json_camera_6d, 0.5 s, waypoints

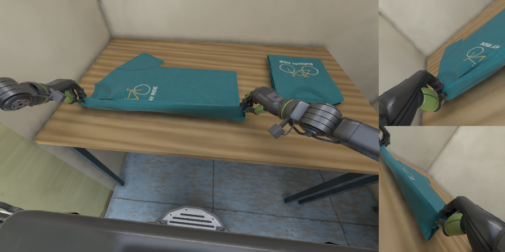R 202 -65 559, -23 20 95, -43 -90 8, 0, tips 21 46 122, 22 60 128, 5 48 123, -12 47 122, -27 49 109. L -421 -97 608, 2 39 92, -9 92 -39, 0, tips 18 -46 121, 20 -61 126, 5 -58 125, -13 -51 122, -27 -53 109. Base. Head 6 54. Camera 504, 0 -58 -81
{"right": {"position": [0.202, -0.065, 0.559], "rotation": [-0.872, 0.393, -0.291, -0.432, -0.898, 0.084], "gripper": 0.000, "thumb": [0.021, 0.046, 0.122], "index": [0.022, 0.060, 0.128], "middle": [0.005, 0.048, 0.123], "ring": [-0.012, 0.047, 0.122], "little": [-0.027, 0.049, 0.109]}, "left": {"position": [-0.421, -0.097, 0.608], "rotation": [0.996, 0.074, -0.058, -0.090, 0.917, -0.387], "gripper": 0.000, "thumb": [0.018, -0.046, 0.121], "index": [0.020, -0.061, 0.126], "middle": [0.005, -0.058, 0.125], "ring": [-0.013, -0.051, 0.122], "little": [-0.027, -0.053, 0.109]}, "base": [0.000, 0.000, 0.000], "head": [0.098, 0.950]}

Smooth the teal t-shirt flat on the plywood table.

{"right": {"position": [0.202, -0.063, 0.558], "rotation": [-0.882, 0.379, -0.279, -0.409, -0.911, 0.055], "gripper": 0.000, "thumb": [0.021, 0.080, 0.100], "index": [0.019, 0.030, 0.114], "middle": [0.005, 0.041, 0.119], "ring": [-0.012, 0.048, 0.122], "little": [-0.027, 0.049, 0.109]}, "left": {"position": [-0.420, -0.096, 0.607], "rotation": [0.996, 0.072, -0.057, -0.088, 0.920, -0.381], "gripper": 0.000, "thumb": [0.021, -0.076, 0.102], "index": [0.020, -0.034, 0.114], "middle": [0.004, -0.045, 0.119], "ring": [-0.013, -0.052, 0.122], "little": [-0.027, -0.053, 0.109]}, "base": [0.000, 0.000, 0.000], "head": [0.097, 0.950]}
